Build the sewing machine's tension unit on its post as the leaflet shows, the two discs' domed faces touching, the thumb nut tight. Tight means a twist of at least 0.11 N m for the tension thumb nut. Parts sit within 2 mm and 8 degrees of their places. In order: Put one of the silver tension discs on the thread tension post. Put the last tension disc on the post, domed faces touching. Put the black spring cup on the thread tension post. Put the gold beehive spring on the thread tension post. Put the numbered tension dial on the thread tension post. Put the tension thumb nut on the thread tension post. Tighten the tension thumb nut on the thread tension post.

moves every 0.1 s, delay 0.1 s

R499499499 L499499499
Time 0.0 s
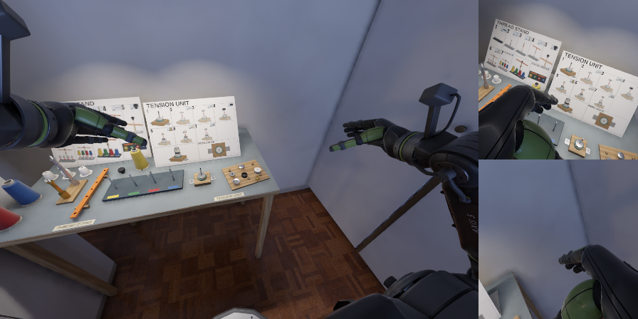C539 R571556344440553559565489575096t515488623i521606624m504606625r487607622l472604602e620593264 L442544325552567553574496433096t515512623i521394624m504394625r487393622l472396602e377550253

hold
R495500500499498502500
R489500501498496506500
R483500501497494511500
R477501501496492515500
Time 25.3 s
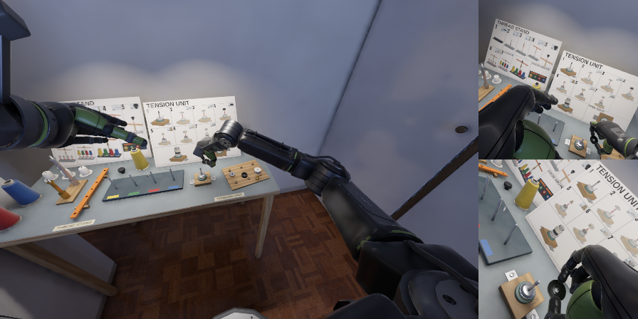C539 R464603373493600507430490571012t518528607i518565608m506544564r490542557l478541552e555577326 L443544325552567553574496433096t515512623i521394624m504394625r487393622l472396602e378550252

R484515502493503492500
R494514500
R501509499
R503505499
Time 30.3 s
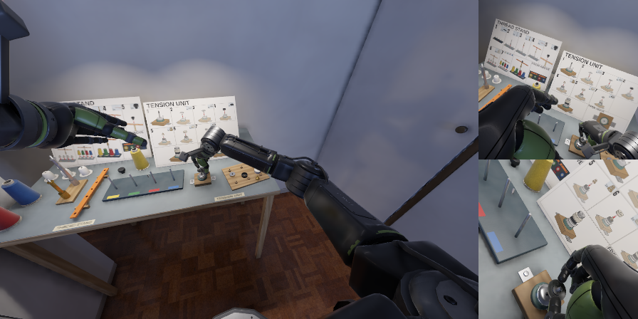C539 R460615374500600500432500573012t518528607i518565608m506544564r490542557l478541552e547580325 L443544325552567553574496433096t515512623i521394624m504394625r487393622l472396602e378550252

R501504499
R501504499
R501504499
R501505499t499500499i500495497r500501500
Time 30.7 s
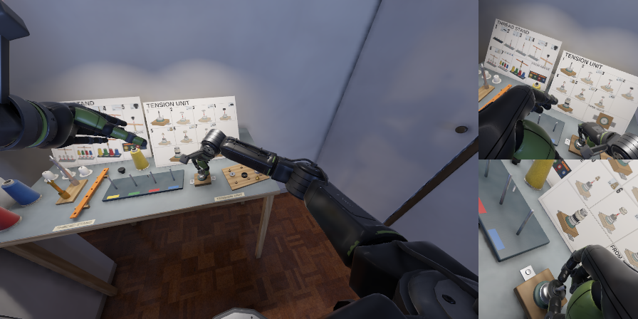C539 R460618374500600500432500573012t518528607i518565608m506544564r490542557l478541552e547581325 L443544325552567553574496433096t515512623i521394624m504394625r487393622l472396602e378550252

R501505499
R501504499
R501504499
R501503499
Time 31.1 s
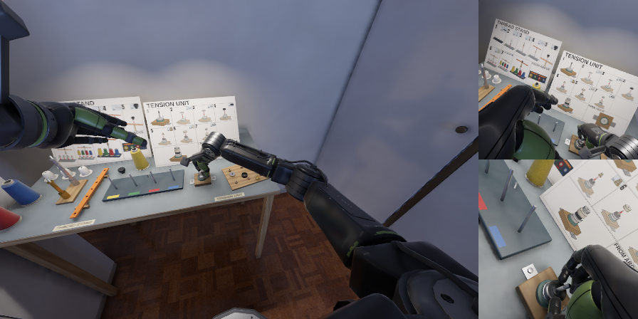C539 R460620374500600501432500573012t517527606i518564607m506544564r490543557l478541552e547582324 L443544325552567553574496433096t515512623i521394624m504394625r487393622l472396602e378550252

R501501499
hold
hold
Ri500498499
Rt500500501i500499500
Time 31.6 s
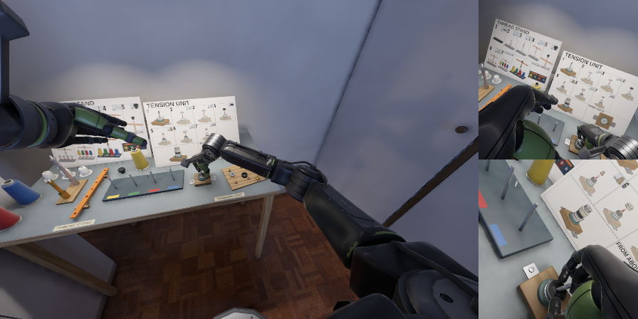C539 R460621374500600500432500573012t517527606i518564607m506544564r490543557l478541552e547583324 L443544325552567553574496433096t515512623i521394624m504394625r487393622l472396602e378550252

Rt500498500i500502500
Rt500495500i500504500
Rt499492501i499509500m500500502r500500502l500500502
Rt499495500m500499505r500498504l500500503
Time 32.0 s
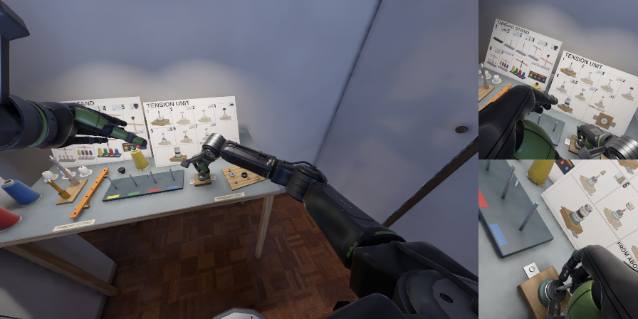C539 R460621373500600500432500573020t517522607i517569607m506544565r490543558l478541553e547583324 L443544325552567553574496433096t515512623i521394624m504394625r487393622l472396602e378550252

Rm500499507r500500504l501498505
Rm500500506r500498506
R501495500m500500504l501499503
R501489500m500500503l500500502
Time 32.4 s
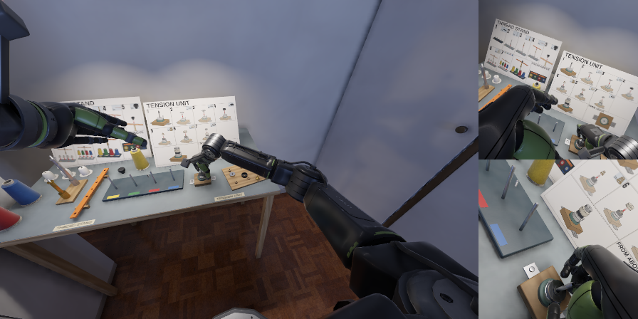C539 R460621374500600500432500573024t516520606i517574607m506544572r490540565l479539558e547583324 L443544325552567553574496433096t515512623i521394624m504394625r487393622l472396602e378550252

R500480499
R500472499r500500501l500500501
R501470503502501503500
R502473510507504507500e508492503
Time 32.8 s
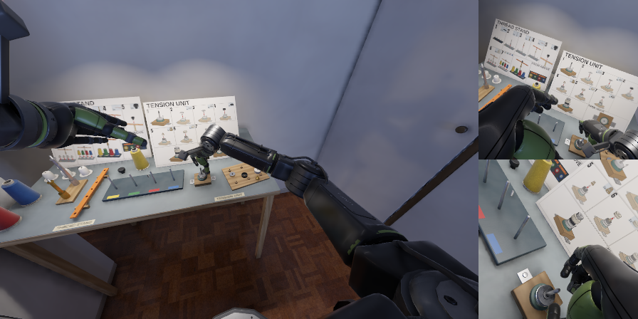C539 R460610374498600502432497573024t516520606i517574607m506543574r490540566l478539559e547579326 L443544325552567553574496433096t515512623i521394624m504394625r487393622l472396602e378550252

R505477514511506509500
R509478516513508510500
R515481516513509510500
R519485514513509509500
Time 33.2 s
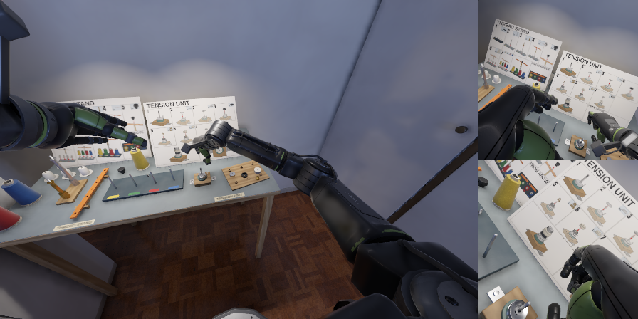C539 R463601382485597520443475578024t516520606i517574607m506543574r490540566l478539559e555579326 L443544325552567553574496433096t515512623i521394624m504394625r487393622l472396602e378550252

R523490511513510509500
R525492509513511508500
R527497507512512507500
R527500504513512506500
